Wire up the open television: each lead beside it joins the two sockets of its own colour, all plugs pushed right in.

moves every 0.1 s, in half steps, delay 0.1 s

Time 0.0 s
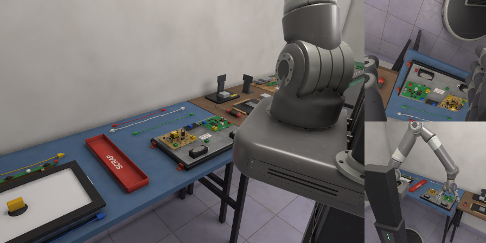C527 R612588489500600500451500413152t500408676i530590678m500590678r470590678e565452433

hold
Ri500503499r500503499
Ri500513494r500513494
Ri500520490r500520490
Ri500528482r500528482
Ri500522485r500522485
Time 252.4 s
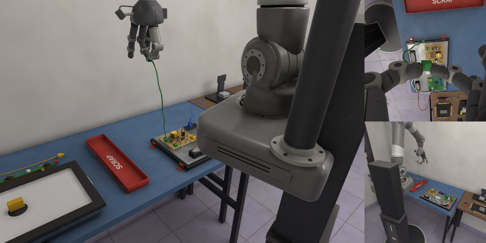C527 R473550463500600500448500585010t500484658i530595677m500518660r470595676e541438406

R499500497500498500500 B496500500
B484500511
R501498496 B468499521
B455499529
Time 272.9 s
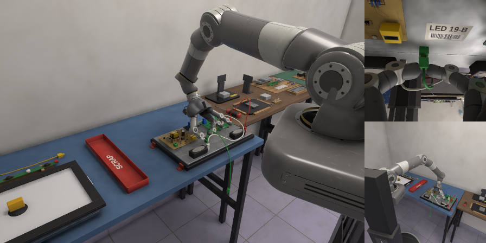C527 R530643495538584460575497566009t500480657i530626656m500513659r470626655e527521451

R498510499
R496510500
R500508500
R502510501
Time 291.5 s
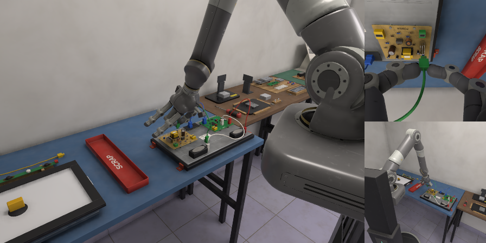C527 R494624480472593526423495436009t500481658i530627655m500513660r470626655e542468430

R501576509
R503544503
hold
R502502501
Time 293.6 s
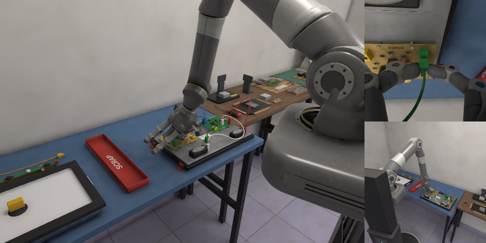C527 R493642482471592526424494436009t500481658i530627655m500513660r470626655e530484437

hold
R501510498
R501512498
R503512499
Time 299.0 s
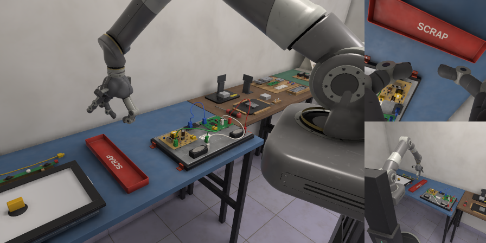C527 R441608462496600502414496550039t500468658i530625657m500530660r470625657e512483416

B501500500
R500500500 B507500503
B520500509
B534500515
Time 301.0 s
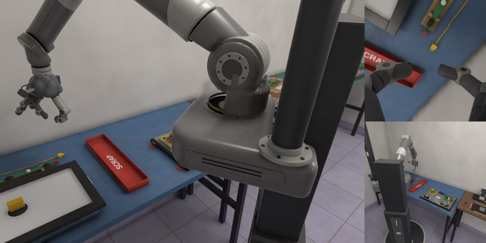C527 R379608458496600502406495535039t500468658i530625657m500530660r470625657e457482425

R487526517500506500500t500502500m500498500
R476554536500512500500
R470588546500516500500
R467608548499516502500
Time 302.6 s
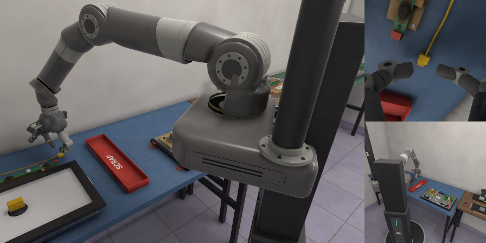C527 R371650470495600502412495547035t500470658i530625657m500528660r470625657e445521433

R497532501
R499516502
hold
hold
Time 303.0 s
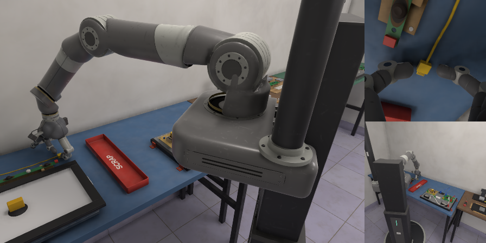C527 R371657470496600503412496548035t500470658i530625657m500528660r470625657e444528433

hold
Rt500503500m500496500
Rt500504500m500495500
Rt500504500
Rt500504500m500495500
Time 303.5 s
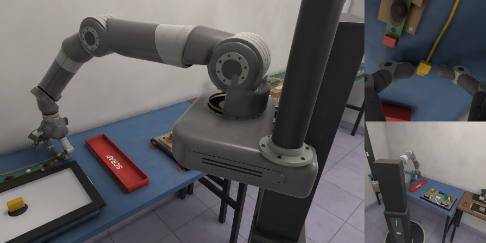C527 R371657470496600503412495548031t500471658i530625657m500525660r470625657e444528433

Rt500503500m500495500
Rt500503500m500495500
Rt500503500m500495500
Rt500504500m500495500
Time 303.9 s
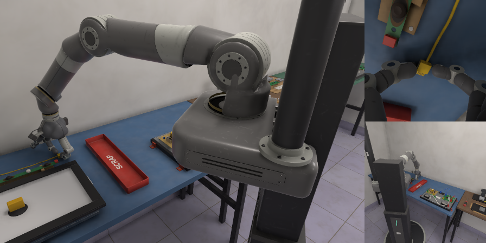C527 R371657470496600503412495548022t500475658i530625657m500520660r470625657e444528433

Rt500504500m500495500
Rt500500499m500499500
R501502498t500502498i500499501m500496498r500499501
Rt500504497i500495504m500493496r500495504
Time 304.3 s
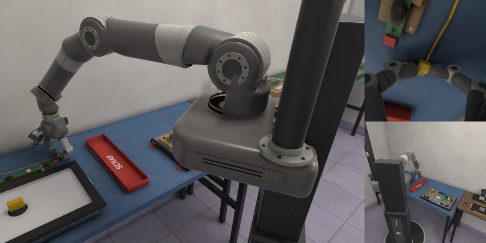C527 R371657470496600503412495548017t500477659i530625657m500517661r470625657e444528433

Rt500505497i500491508m500492495r500491508
Rm500494497
Rt500505498i500492506m500493497r500492506
Ri500492506r500492506
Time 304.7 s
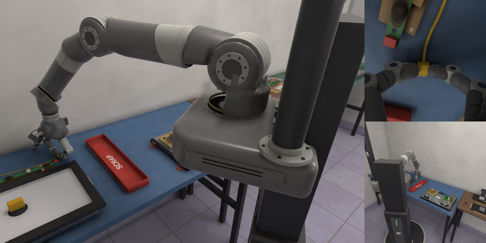C527 R371657470496600503412495548013t500478657i530618663m500514659r470618663e444528433

Rt500505498i500492506r500492506
R500496500t500506498i500492505m500492497r500492505
R500476500
R502448501500498500500i500498501r500498501
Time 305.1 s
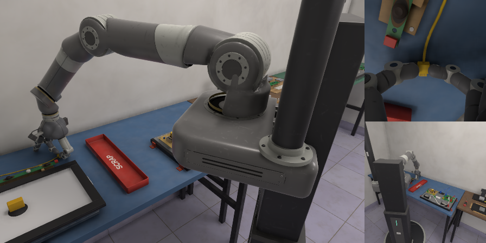C527 R371657470496600503412495548013t500478657i530609670m500514659r470609670e444528433

R503412499500492500500i500496502m500491496r500496502
R503388499500484500500i500495503m500491495r500495503
R500374500501478498500
R499372502500474496500
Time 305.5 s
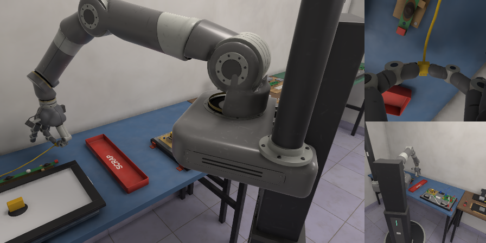C527 R372639470495600503409494542012t500479658i530603673m500515660r470603673e447512432

R497370501500472496500
R499372502499470497500
R500370500499470497500
R499370502501472498500
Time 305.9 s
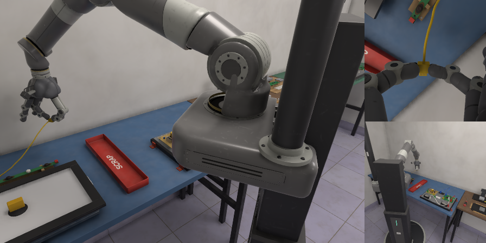C527 R371611470496600502403495522012t500479658i530601674m500514660r470601674e452494431

R499370502501472496500
R503372499500472496500
R515372495499470497500
R531378490499468497500
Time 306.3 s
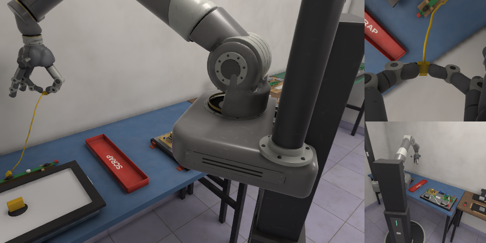C527 R372583470497600502400497500012t500479658i530601674m500514660r470600674e459482429

R562398483500466496500
R590422472500464496500
R609450466499466497500
R619470461499470497500
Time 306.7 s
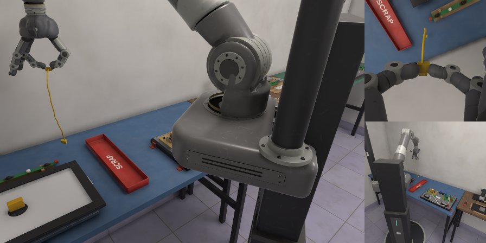C527 R384560466498600501403498475012t500479658i530601674m500514660r470600674e472465425

R622484460500472496500
R622488460500472496500
R624488461499472497500
R624488461497472497500
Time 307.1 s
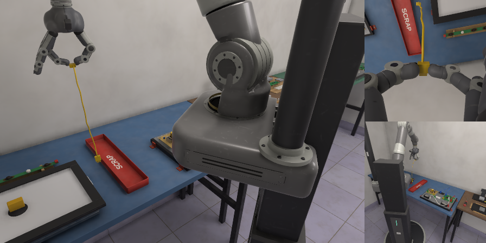C527 R410555457498600501411499454012t500479658i530601674m500514660r470600674e494448416

R621488462498472495500
R614490464500474496500
R590492470499480497500
R563494479499486497500
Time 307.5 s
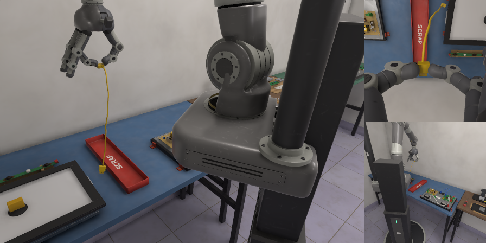C527 R436553448499600501423499436012t500479658i530601674m500514660r470600674e514439404

R533498493
R509500499
hold
R498500499499500497500
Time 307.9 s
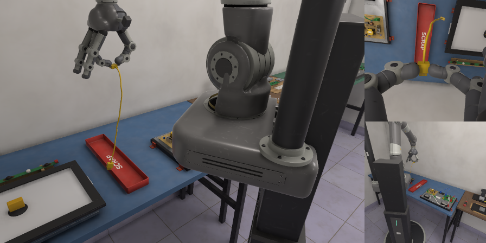C527 R445552445499600501427500431012t500479658i530601674m500514660r470600674e521437398

hold
R500500500
hold
hold
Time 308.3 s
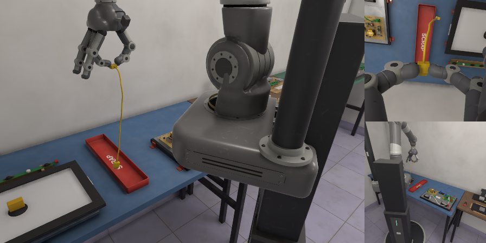C527 R445552445500600500427500431012t500479658i530601674m500514660r470600674e520438399

hold
hold
hold
hold
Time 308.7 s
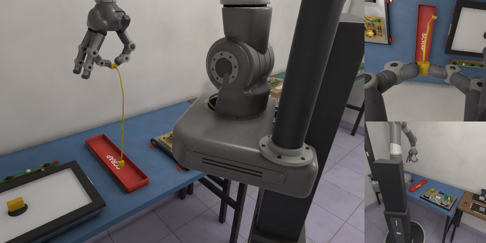C527 R445552445500600500427500431012t500479658i530601674m500514660r470600674e520438399

hold
hold
hold
hold
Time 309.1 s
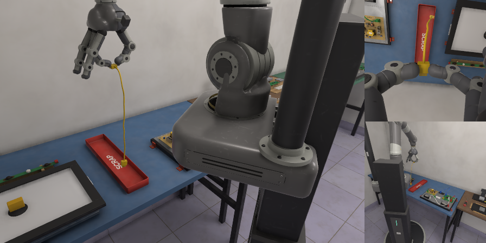C527 R445552445500600500427500431012t500479658i530601674m500514660r470600674e520438399

Rt500505498i500499500m500490494
hold
hold
Ri500498501
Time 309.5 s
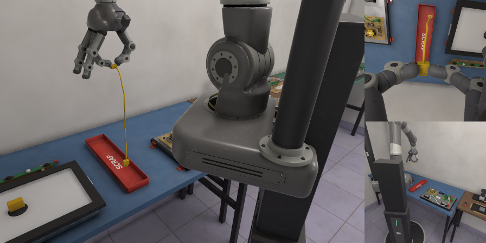C527 R445552445500600500427500431012t500479658i530599675m500514660r470600674e520438399

Ri500497501m500491495
B498500500
B490500498
Ri500498501 B477500495
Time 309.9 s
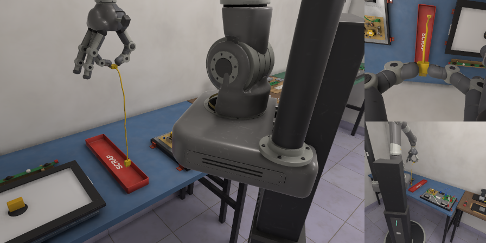C527 R445552445500600500427500431012t500478659i530597676m500514659r470600674e520438399

B463500492
B452501490
B445501488
R502500501499500502500 B442501490
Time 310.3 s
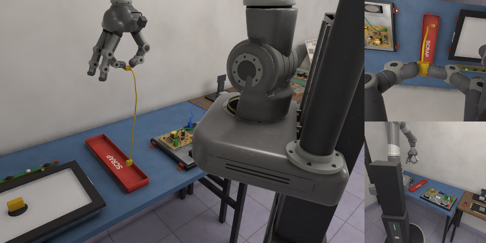C527 R460552441500600500426500433012t500478659i530595676m500514659r470600674e534438394

B442501491
B446501491
B455500493
B466500495
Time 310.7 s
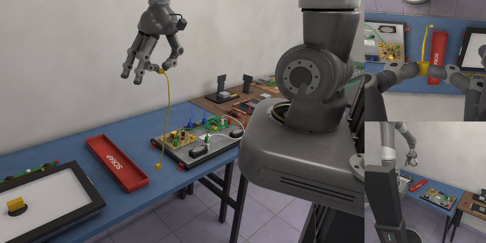C527 R486552435499600500424499435012t500478659i530595676m500514659r470600674e558438385

B479500496
hold
Rm500492496
hold
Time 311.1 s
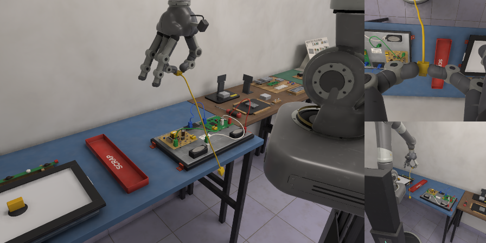C527 R496552432499600500423499436012t500478659i530595676m500514659r470600674e568437381

hold
hold
hold
hold
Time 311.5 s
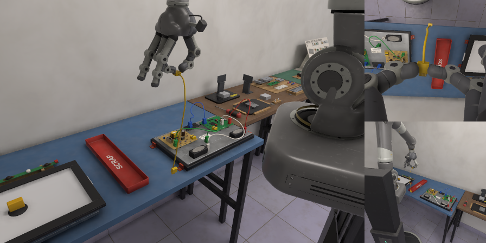C527 R496552432500600500423499436012t500478659i530595676m500514659r470600674e567438382

hold
hold
hold
hold
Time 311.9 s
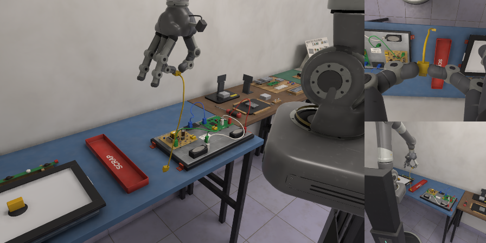C527 R495552432500600500423499436012t500478659i530595676m500514659r470600674e567438382

hold
hold
R500530500
R500564500
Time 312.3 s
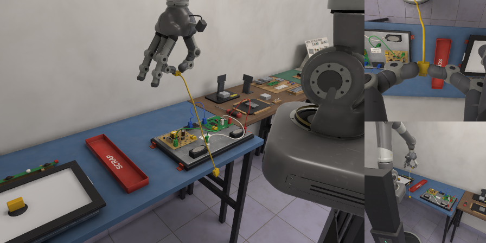C527 R495552432500600500423499436012t500478659i530595676m500514659r470600674e567438382

R498590499
R497602501
R496608505
R491610512
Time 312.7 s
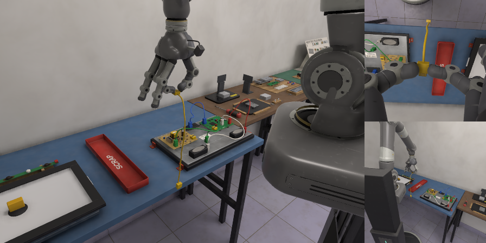C527 R495570432500600499423500436012t500478659i530595676m500514659r470600674e559440389

R482606521t500507496m500493497
R472600530
R463594542
R458590550499500502500
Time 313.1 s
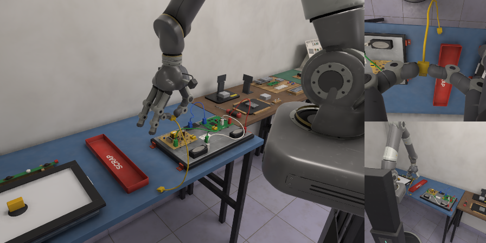C527 R491594436500600499423500436012t500479659i530595676m500514660r470600674e544448404

R454586555499500504500
R451584556
R451582556
R451582556500500504500
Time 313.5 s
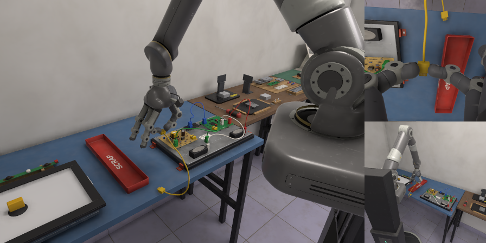C527 R482613448500600498423498436012t500479658i530595676m500514660r470600674e530463419

R450582558
R452582561500500504500
R450582558
R449582556500500504500
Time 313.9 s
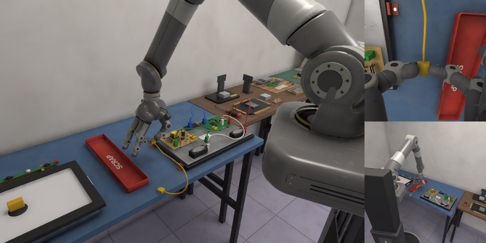C527 R471632460498600497423497436012t500479658i530595676m500514660r470600674e520482431

R451582556
R454580555
R464566544501500503500
R476550530
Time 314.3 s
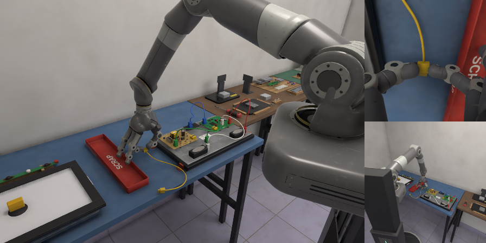C527 R461650472497600496423496436012t500479658i530595676m500514660r470600674e514504439

R488526515
hold
hold
R497506501503502499500
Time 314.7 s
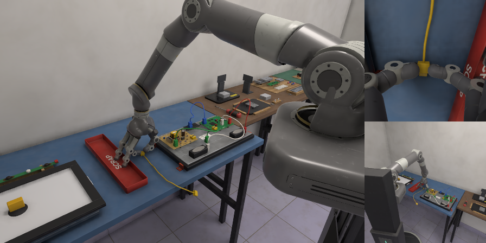C527 R458656476495600495424494436012t500479658i530597675m500514660r470602674e514513442

hold
R499504502
hold
hold
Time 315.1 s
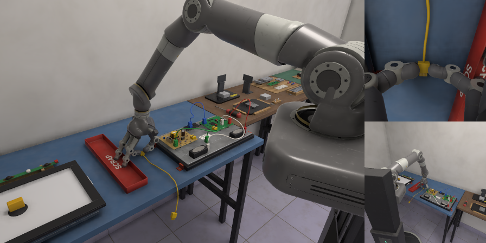C527 R458656476495600495424493436012t500479658i530597675m500515660r470602674e514513442

R499506504506504496500t500504498m500493496r500499500
R498508506508504496500t500502499i500499500m500497499
Rt500499500i500499500m500501500r500499500
R499506504t500498500i500499501m500502500r500499501
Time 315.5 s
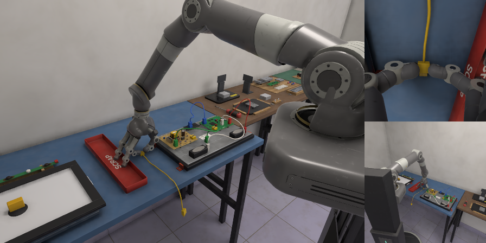C527 R458656476495600496423493436012t500479658i530599674m500515660r470602673e514513442

R499500502t500496500m500504500r500498501
R499492502t500495500m500505500r500498501
R500480500t500490501i500507496m500512500r500506496
R500466500t500493500i500515491r500517489
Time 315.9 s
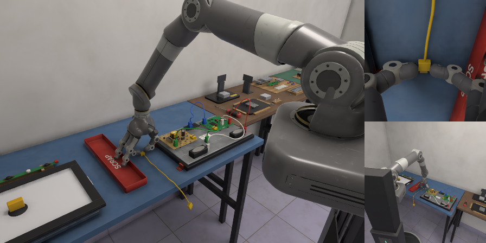C527 R458656477495600497423494436018t500476658i530600674m500518660r470601674e514512441

R500456500i500517489
R501454503i500516489r500515489
R502472501i500512491r500509492
R502490501i500508493
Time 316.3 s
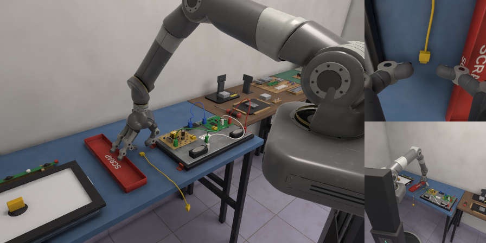C527 R458647477496600498423496437035t500470658i530616664m500528661r470618663e514505439

R500500500i500504496r500504497
Rt500501500i500503497
Ri500503497
R500500500501500498500i500503497
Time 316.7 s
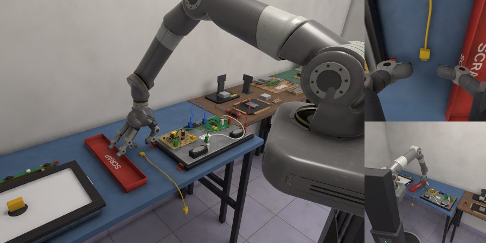C527 R458646477496600498423496437036t500469658i530620661m500528661r470625657e514504439

Ri500503497
R500500500500500500500i500503497
Ri500503497
hold
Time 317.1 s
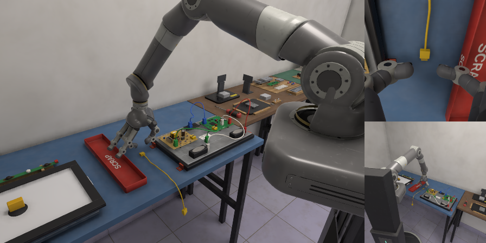C527 R458646477497600498422497437035t500470658i530619662m500528661r470625657e514504439

Ri500503497
Ri500503497
hold
hold
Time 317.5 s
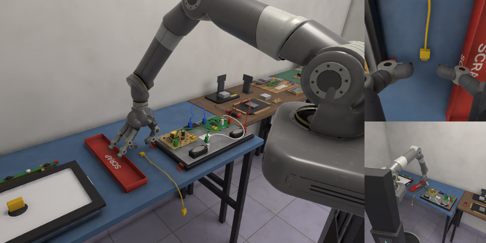C527 R458646477497600498423497437035t500470658i530617664m500528661r470625657e514504439

R501470498
R505436493500498500500i500506495
R516408480501496498500
R531404462501496498500
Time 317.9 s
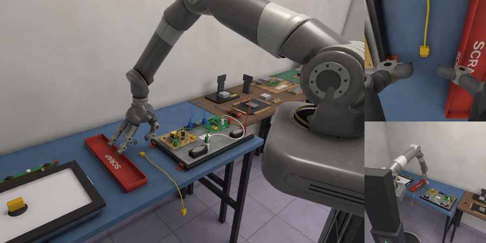C527 R458639477497600499423497436035t500470658i530616665m500528661r470625657e515498437

R549432437501496498500i500505496
R569472413499496497500i500505496
R578498401499496497500i500505496
R580508400499496497500i500504496
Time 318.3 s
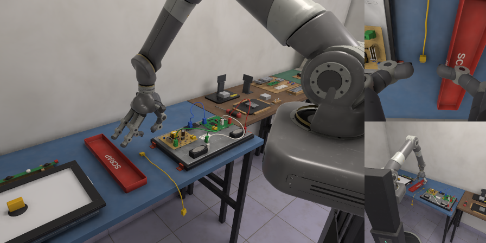C527 R469625463497600499425498434035t500470658i530620661m500528661r470625657e522479430

R580512400499496497500i500503497
R580512400499496497500
R579512402501496498500
R579514402501496498500
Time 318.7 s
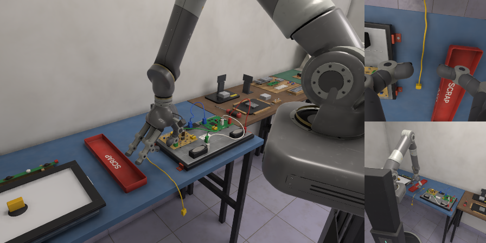C527 R486627441498600499427498432035t500470658i530624657m500528661r470625657e525469421

R577524403500496500500
R572540410503496503500
R557564427505496508500
R541586447508496514500e413576476
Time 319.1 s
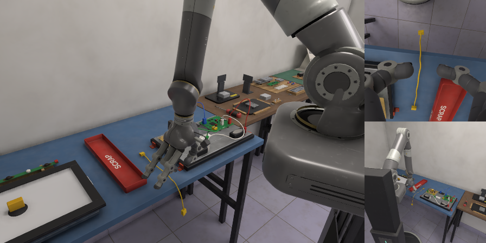C527 R502633420497600501429499429035t500470658i530624657m500528661r470625657e520466411

R526594471511498517500e411600492
R512594490512498519500
R503590499510498519500
R499576504509498516500
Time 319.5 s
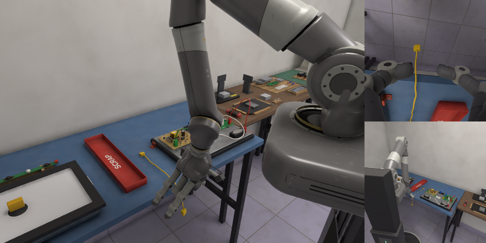C527 R508653412485599508431496428035t500470658i530624657m500528661r470625657e501487409

R497556503507500511500
R497528501504500508500
hold
hold
